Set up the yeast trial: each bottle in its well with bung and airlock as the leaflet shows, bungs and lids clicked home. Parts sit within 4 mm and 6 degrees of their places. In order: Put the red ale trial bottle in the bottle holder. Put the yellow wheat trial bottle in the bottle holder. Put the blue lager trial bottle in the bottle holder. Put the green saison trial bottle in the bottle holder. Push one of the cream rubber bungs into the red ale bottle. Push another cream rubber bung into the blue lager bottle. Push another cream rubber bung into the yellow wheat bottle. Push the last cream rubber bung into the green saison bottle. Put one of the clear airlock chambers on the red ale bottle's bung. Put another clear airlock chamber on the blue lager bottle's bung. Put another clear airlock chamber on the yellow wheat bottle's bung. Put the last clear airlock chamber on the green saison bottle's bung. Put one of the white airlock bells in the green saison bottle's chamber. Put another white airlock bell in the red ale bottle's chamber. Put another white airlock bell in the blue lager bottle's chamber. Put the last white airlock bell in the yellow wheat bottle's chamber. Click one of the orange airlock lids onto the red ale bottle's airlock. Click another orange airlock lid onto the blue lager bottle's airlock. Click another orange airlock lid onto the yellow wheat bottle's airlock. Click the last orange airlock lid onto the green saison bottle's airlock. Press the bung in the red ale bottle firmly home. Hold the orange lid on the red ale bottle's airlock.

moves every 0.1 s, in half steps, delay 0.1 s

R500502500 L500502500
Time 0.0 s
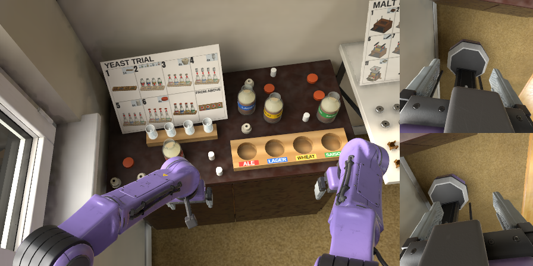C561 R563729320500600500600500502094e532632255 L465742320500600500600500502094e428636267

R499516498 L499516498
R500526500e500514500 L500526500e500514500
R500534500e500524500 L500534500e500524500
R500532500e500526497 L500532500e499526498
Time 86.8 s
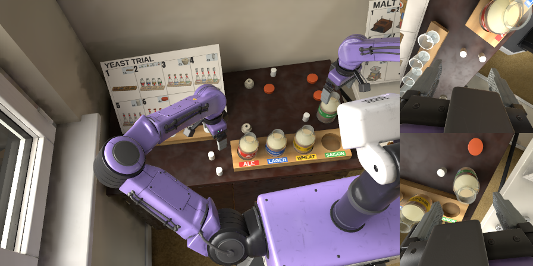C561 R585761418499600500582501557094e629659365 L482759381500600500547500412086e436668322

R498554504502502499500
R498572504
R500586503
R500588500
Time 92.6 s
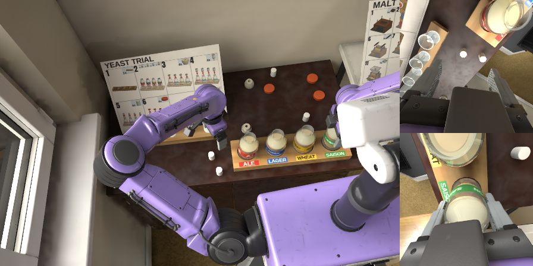C561 R583779386500600500490500600069e637664366 L482759381500600500547500412086e436668322

R500526500
R500520500
hold
hold
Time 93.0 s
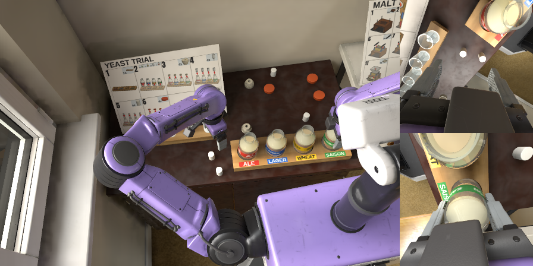C561 R583780386501600501490499599069e636665367 L482759381500600500547500412086e436668322

hold
hold
R500520500
R500524500
R500530500
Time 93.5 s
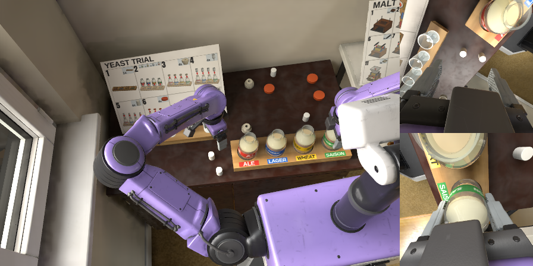C561 R583780386501600501490499599069e635665367 L482759381500600500547500412086e436668322

R500532500
R499532498505502493500e471504512
R497532497511502488500e451492510
R500522500503500495500e481500505
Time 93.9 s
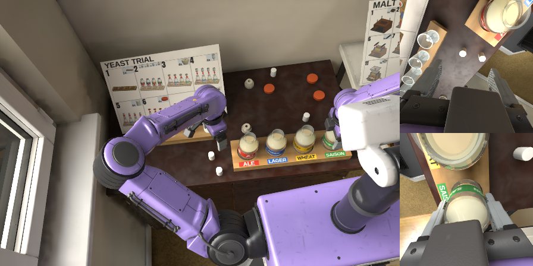C561 R582783386503600504490496599069e631664368 L482759381500600500547500412086e436668322

R503512503489500509500e534520500
R505512506480500520500
R506512508478500521500
R503512503494502508500
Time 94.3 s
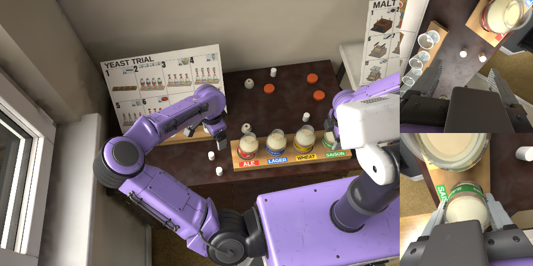C561 R583783386500600499490501599069e636667368 L482759381500600500547500412086e436668322

R497512497512502493500
R492514494521500482500
R492512494520500480500
R497510500505498493500
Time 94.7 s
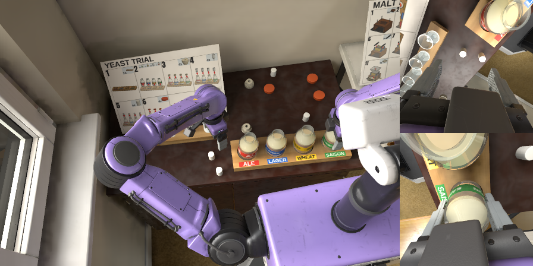C561 R583783386501600502491498600068e634666368 L482759381500600500547500412086e436668322

R503512503489498509500
R506512508480500520500
R506512508480500520500
R503510503495502507500
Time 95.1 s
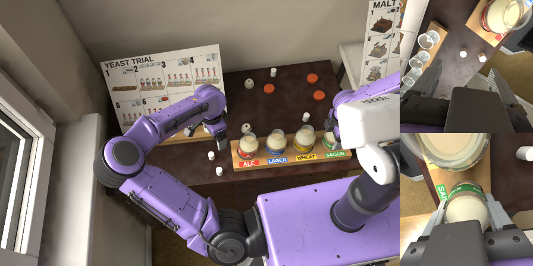C561 R583783386500600498490502599068e635667368 L482759381500600500547500412086e436668322

R497512497509500492500
R495512497512500490500
hold
hold
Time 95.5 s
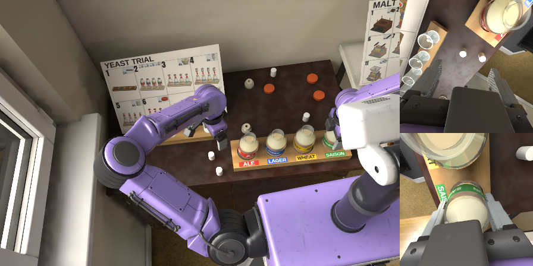C561 R583784386500600500490500600068e634666368 L482759381500600500547500412086e436668322

hold
hold
R500508500
R500510500500500500518
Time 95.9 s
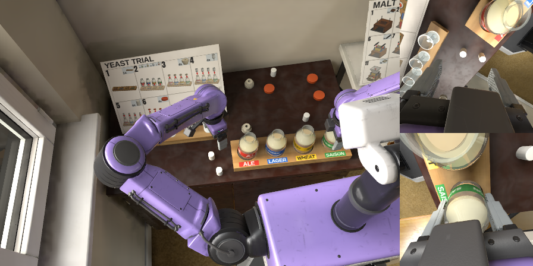C561 R583784386500600500490500600068e634666368 L482759381500600500547500412086e436668322

R500508500
hold
hold
hold
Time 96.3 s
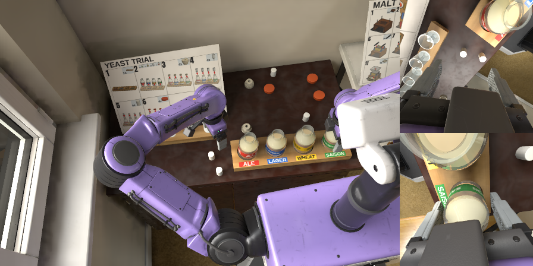C561 R583783387500600500490500600086e634666368 L482759381500600500547500412086e436668322

hold
R500498500 L487512503500496500472
R500480500 L471516506500490500500
R500450500e528476471 L441522510501480502500
R499424498e539468457 L415528514500468500500
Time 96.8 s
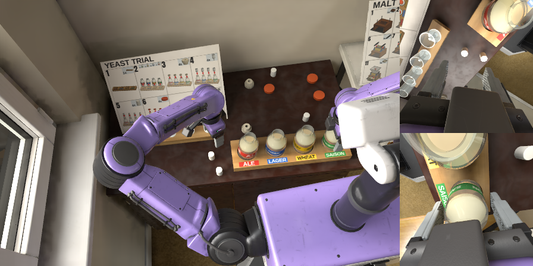C561 R583781387500600500491500600086e635665367 L480760382500600500550500413058e436668321

R497402497497502503500e550466445 L392530518500458500500
R493396498492506509470e556474442 L382534518500450500500
R479406497481512524500e568502456 L376536510501446502500
R462426495471520540500 L377538499501442502500
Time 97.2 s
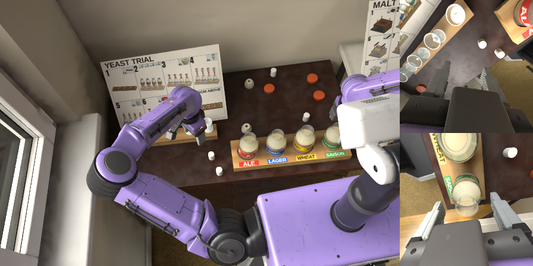C561 R582760386496600498493502600068e647659355 L459764385500600500572500431058e430673315

R442448496465526548500 L378536482501442502500e470530455
R429464497463526552500 L381536467501442502500e469532445
R422474498463526552500 L384538449500442500500e467538433
R421478499461528553500 L389538434500442500500
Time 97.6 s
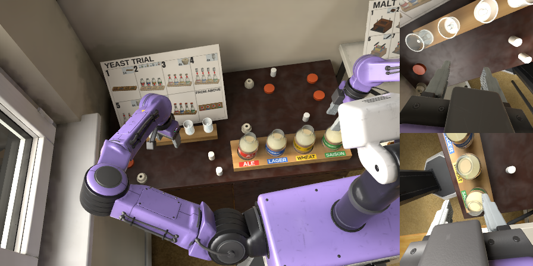C561 R573750385470594482503520598056e655665355 L439768383500600500591500458058e425678308

R423480499461528553500 L397536424498444501500
R425480501463528555500 L407538421500448503500
R428478501464528554500 L424550431498458501500e491520445
R427478504464530554500 L441562445498468501500e499500477
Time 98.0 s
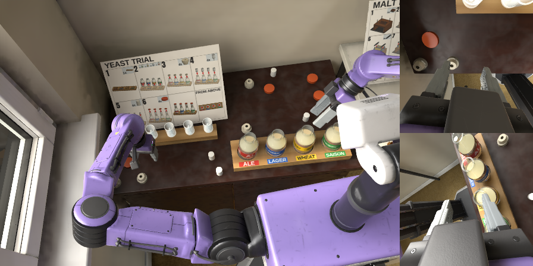C561 R557743385434568469508547588056e660679359 L417774368500600501600500496058e420686290

R427476506464530554500 L463562466498482501500e505484509
R428476508463528555500 L481552484e505484522
R427474509463528555500 L497534497e504488520
R426474508463528552500
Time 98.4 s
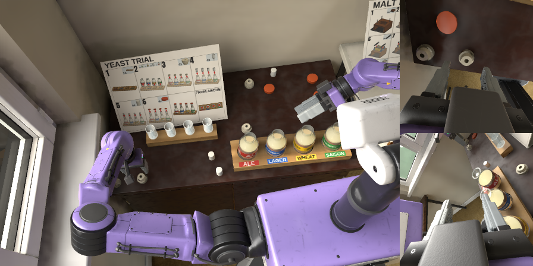C561 R543737386411535471503568573056e661693363 L411783362500600500600500507058e421684293

R423480507466526547500
R424486503471524540500
R438496500481516527500
R455504496
